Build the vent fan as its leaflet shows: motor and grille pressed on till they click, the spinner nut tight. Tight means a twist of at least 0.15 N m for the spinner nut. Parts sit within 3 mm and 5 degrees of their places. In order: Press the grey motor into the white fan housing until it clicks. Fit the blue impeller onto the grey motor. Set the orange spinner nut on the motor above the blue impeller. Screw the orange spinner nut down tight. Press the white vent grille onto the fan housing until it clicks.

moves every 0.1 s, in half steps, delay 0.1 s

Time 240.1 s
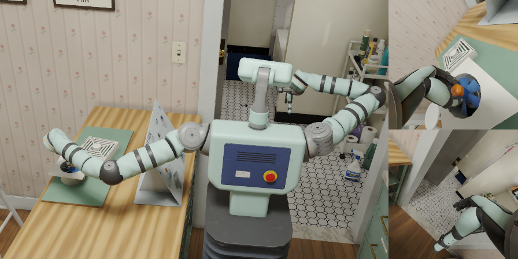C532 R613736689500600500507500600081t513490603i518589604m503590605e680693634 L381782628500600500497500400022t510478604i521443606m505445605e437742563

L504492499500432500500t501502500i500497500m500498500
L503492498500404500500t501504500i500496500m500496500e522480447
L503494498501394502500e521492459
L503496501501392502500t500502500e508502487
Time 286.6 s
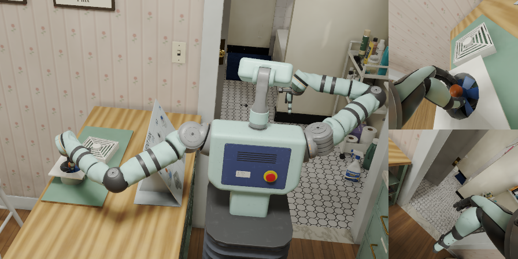C532 R613736689500600500507500600081t513490603i518589604m503590605e680693634 L381782629500600500535500406037t513485604i520436605m505436605e440744557

L507452507500496500500
L511446517500490500500
L514456524500486500500
L515470526500488500500
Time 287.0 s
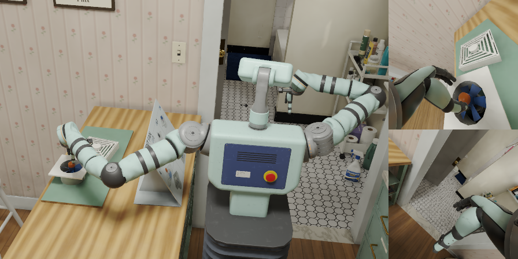C532 R613736689500600500507500600081t513490603i518589604m503590605e680693634 L382774631500600500539500408053t513493605i520428605m505428605e439739556

L510482515502492499500
hold
L502496499
hold
hold
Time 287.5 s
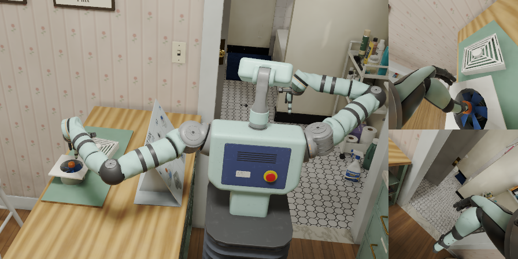C532 R613736689500600500507500600081t513490603i518589604m503590605e680693634 L384771634500600500544500410053t513494605i520428605m505427605e438736557

L503498512
L508500545500496500500e482476524
L518504584497492499500e470452544
L530510613498488501500e464438568
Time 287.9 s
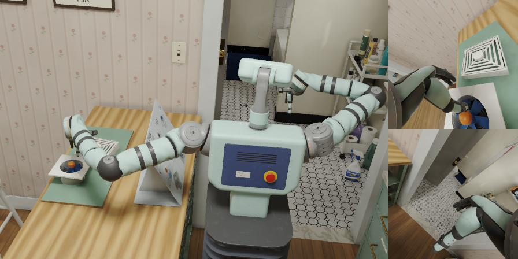C532 R613736689500600500507500600081t513490603i518589604m503590605e680693634 L385772642501600500546499411053t513494605i520428605m505427605e436734559

L542520624501488502500e467430580
L548528615501490502500e473430593
L548530593501492502500e484436590
L543526568503496501500e494448574
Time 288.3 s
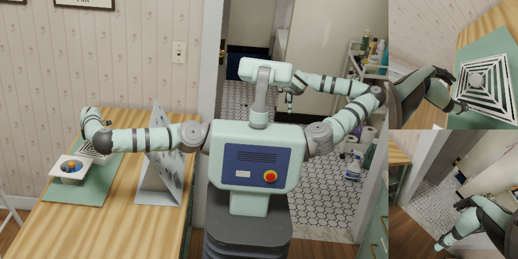C532 R613736690500600500507500600081t513490603i518589604m503590605e680692634 L393778668500600498553499415053t513494605i520428605m505427605e429719577

L531518539e500460550
L516508516
hold
hold
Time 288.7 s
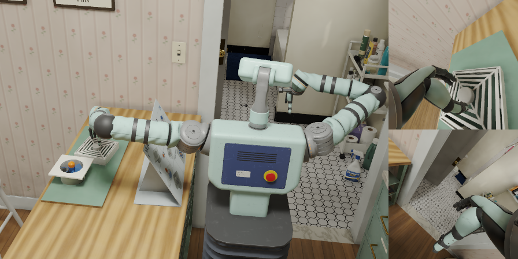C532 R613736690500600500507500600081t513490603i518589604m503590605e680693634 L398782676500600499554499416053t513494605i520428605m505427605e428710589

hold
hold
L503510498t500498500i500501500e498512501
L504526499503498501500t500492500i500504500m500503500e497526502
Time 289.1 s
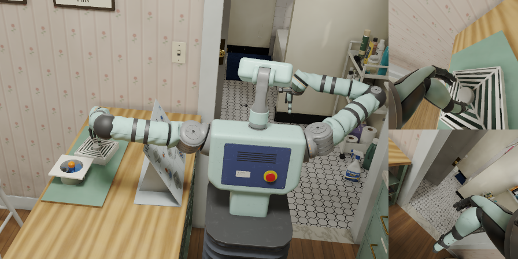C532 R613736689500600500507500600081t513490603i518589604m503590605e680693634 L398782675500600500554500416053t513494604i520428605m505427605e428710589

L502530499t500497500i500503500m500502500
L501526497t500495500i500503500m500503500
L501514497t501487498i500507500m500507499
L503504498t500501500i500501500m500502500
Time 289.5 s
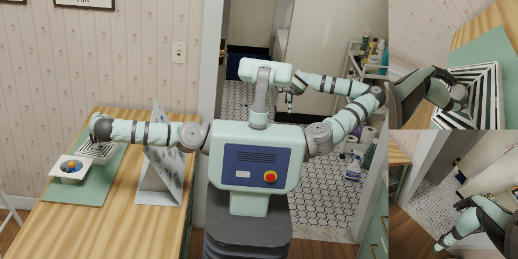C532 R613736690500600500507500600081t513490603i518589604m503590605e680693634 L398789676500600501555500416045t513488605i520431605m505430605e428714590

L503498498
Lt500507500
Lt500506500
Lt500505500
Lt500499500i500503500m500502500
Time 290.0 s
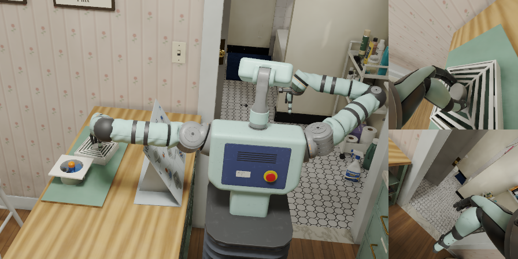C532 R613736690500600500507500600081t513490603i518589604m503590605e680693634 L398790676500600501555500416045t513490604i520432605m505432605e428715591

Lt500495500i500505500m500505500
hold
Lt500495500i500505500m500505500
Lt500495500i500504500m500505500
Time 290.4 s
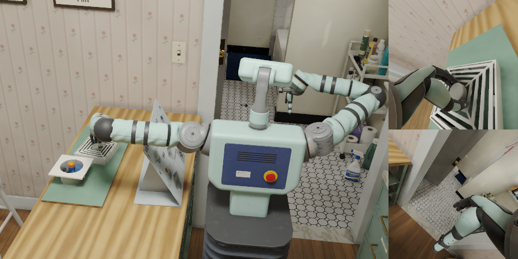C532 R613736689500600500507500600081t513490603i518589604m503590605e680693634 L398790676500600501555500416038t513487604i520437605m505436605e427715591

Li500504500m500499500
Lt500495500i500499500m500499500
hold
Lt500499500i500501500m500501500
Lt501495500i500504500m500503500
Lt501491499i499506500m500505499
Lt501488498i499507499m500506498
hold
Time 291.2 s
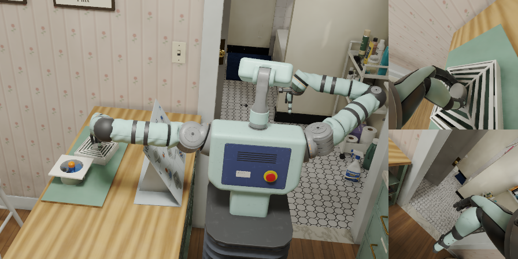C532 R613736690500600500507500600081t513490603i518589604m503590605e680693634 L398790676500600501555500416033t513483605i520439606m505437605e428714591

L501490497t501487497i499508498m500507498
L501478497
L501460497
L502446492m500506499e500506476
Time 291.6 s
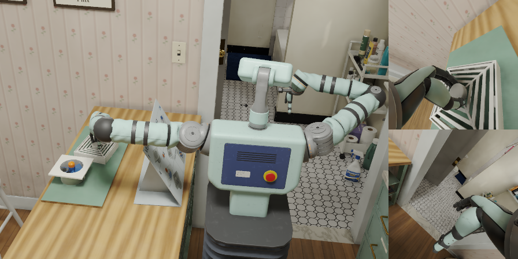C532 R613736690500600500507500600081t513490603i518589604m503590605e680693634 L398787676500600501555500416032t513483604i520439605m505438605e428714590

L498432479e501526458
L491424465500498500500e504532449
L483428446500496500500e509540441
L478438431498496501500e514546438
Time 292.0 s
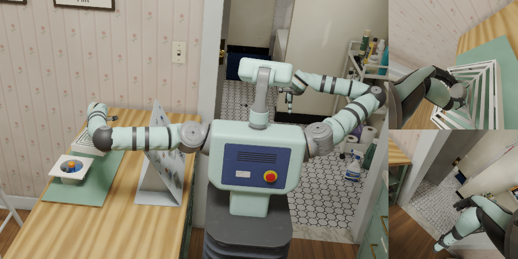C532 R613736689500600500507500600081t513490603i518589604m503590605e680693634 L396771668500600501556501417032t513483604i520440605m505438605e429721577

L473452420500496500500e515540444
L471466414500494500500e520542443
L470478409498494501500e521540449
L469490407497496499500e524530450
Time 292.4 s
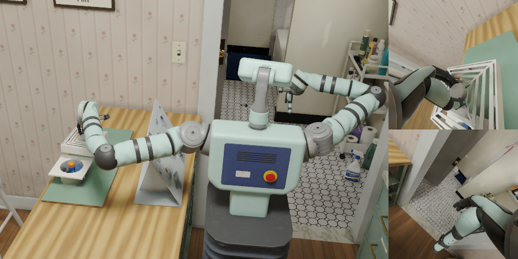C532 R613736690500600500507500600081t513490603i518589604m503590605e680693634 L390763652500600501559501419032t513483604i520440605m505438605e432728567

L470498412500496500500e525526454
L474504421500494500500e524538467
L480512434498494501500e520536477
L486514454498496501500e515520483
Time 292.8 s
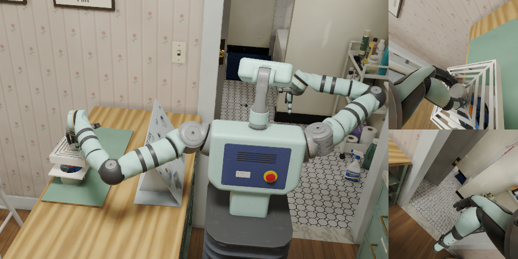C532 R613736689500600500507500600081t513490603i518589604m503590605e680693634 L383765633500600501562501422032t513483604i520440605m505438605e439738556

L493512471500496500500e509510489
L497508485500496500500e503508498
L500504493
hold
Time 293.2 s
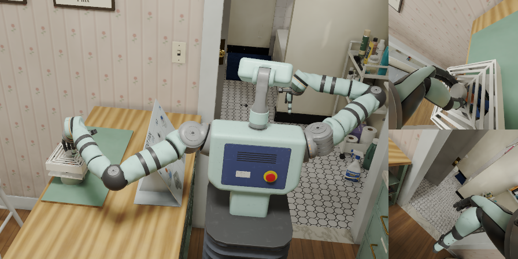C532 R613736689500600500507500600081t513490603i518589604m503590605e680693634 L381768629500600501564501423032t513483604i520440605m505438605e440740554

hold
hold
hold
L503502501497500499500
L503512501
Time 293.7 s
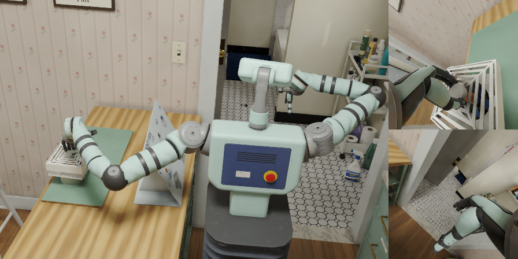C532 R613736689500600500507500600081t513490603i518589604m503590605e680693634 L381769629500600500564500423032t513483604i520440605m505438605e440740555

L502516499498500501500
L503516498
L503512498500500500500
L503508498
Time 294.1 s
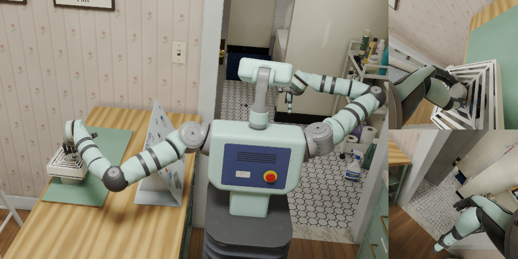C532 R613736690500600500507500600081t513490603i518589604m503590605e680693634 L382773629500600499564499423032t513483604i520440605m505438605e441742555

L502504496
L501504497
L502504499
L503504498
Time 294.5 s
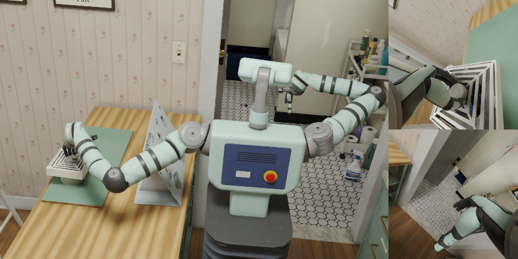C532 R613736689500600500507500600081t513490603i518589604m503590605e680693634 L381775629500600499564499423032t513483604i520439605m505438605e441743555

L503508498
L503514498
L503518498
L501522497
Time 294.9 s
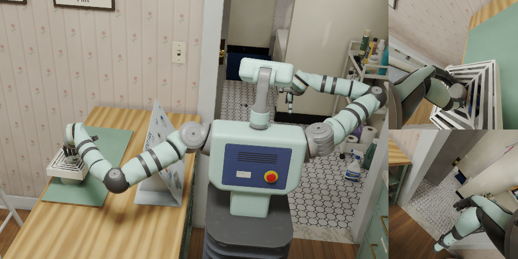C532 R614736689500600500507500600081t513490603i518589604m503590605e680693634 L382776629500600499564500423032t512483604i520439605m505437605e441744555

L499522498
hold
L499512498
L499502498
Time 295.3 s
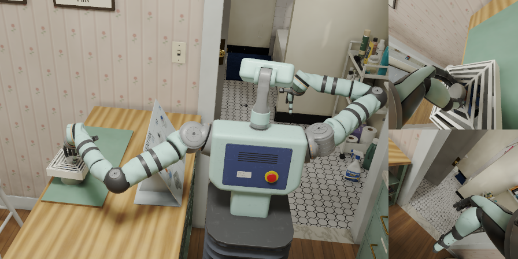C532 R614736689500600500507500600081t513490603i518589604m503590605e680693634 L382776629500600499564499423032t511482604i520439605m505437605e441744556

L501492497
L501484497
L503482498
L505484497
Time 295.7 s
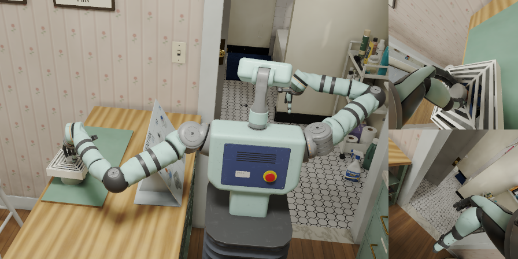C532 R613736690500600500507500600081t513490603i518589604m503590605e680693634 L381775629500600499564499423032t512483604i520439605m505438605e441743555

L503486498
hold
hold
hold
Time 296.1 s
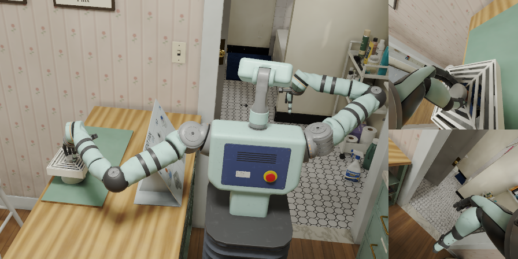C532 R613736689500600500507500600081t513490603i518589604m503590605e680693634 L382774629500600499564499423032t512483604i520439605m505438605e441742555

hold
hold
L505500497t500487498i500506499
L503506498
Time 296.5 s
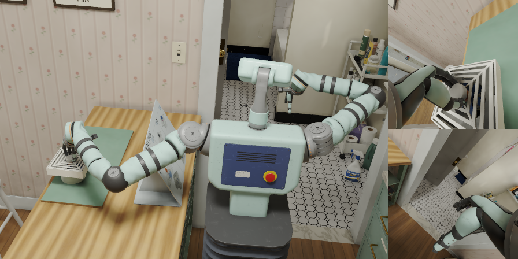C532 R613736690500600500507500600081t513490603i518589604m503590605e680693634 L382774629500600499564499423032t512483604i520439605m505438605e441743555

L503502498
hold
L501498497
hold
Lt500490498i499505499m500504499
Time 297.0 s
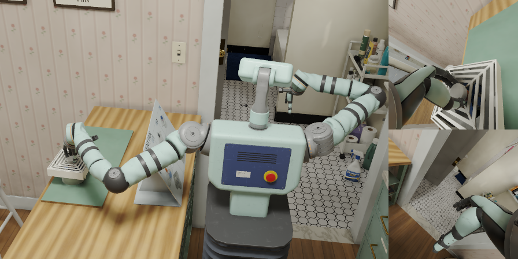C532 R613736689500600500507500600081t513490603i518589604m503590605e680693634 L382775629500600499564499423032t512483604i521440605m505438605e441743555

Lt500497500i500502500m500501500
L499496498t500501500i500499500m500499500
L499494498t500501500i500498500
L501492497t500501500i500498500m500498500
L501488497t499501500i500497500m500497500
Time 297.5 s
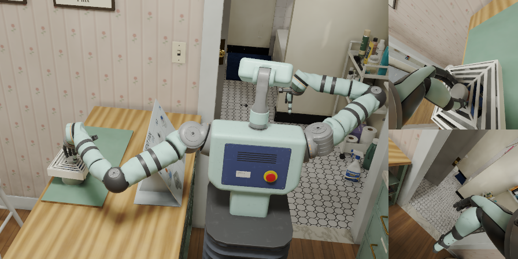C532 R613736689500600500507500600081t513490603i518589604m503590605e680693634 L382775629500600499564499423036t513486605i521438605m506437605e441743555

L502482499t499505500i500494500m500494500
L503470498t500507500i500492500m500493500
L505456497t500505500i499494500
L518444495e497476492
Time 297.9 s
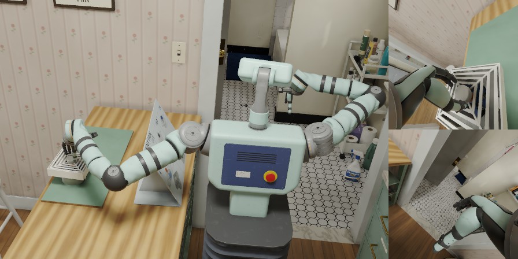C532 R613736690500600500507500600081t513490603i518589604m503590605e680693634 L382770629500600499564499423047t512491605i521431605m506431606e441741555

L534436489e504488488
L549436484e509508489
L559438480e515512483
L555448482e512504485
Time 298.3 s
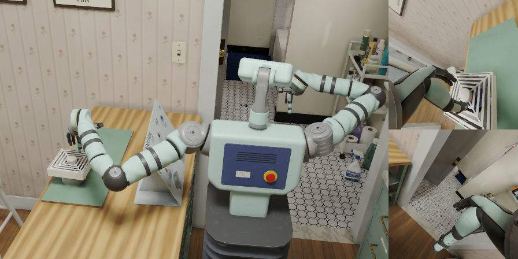C532 R613736689500600500507500600081t513490603i518589604m503590605e680693634 L391756626499600499564500423050t512492605i520430605m506429605e442739551

L545458484e506498491
L529468490e503494493
L516476494e499488496
L507486496e499492498
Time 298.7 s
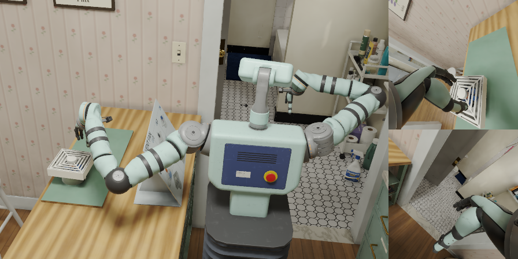C532 R613736689500600500507500600081t513490603i518589604m503590605e680693634 L398749624499600499564500423050t512492605i520430605m506429605e444739549

hold
hold
hold
hold
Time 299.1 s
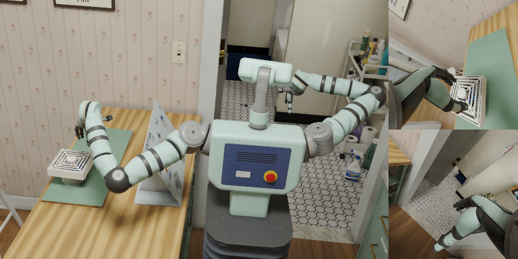C532 R613736689500600500507500600081t513490603i518589604m503590605e680693634 L398749624500600499564499423050t512492605i520430605m506429605e444738549

hold
hold
hold
hold
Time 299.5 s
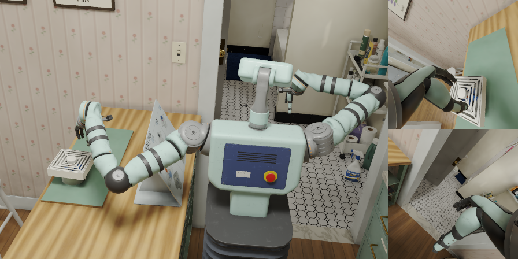C532 R613736689500600500507500600081t513490603i518589604m503590605e680693634 L398749624500600499564499423050t512492605i520430605m506429605e443738549

done
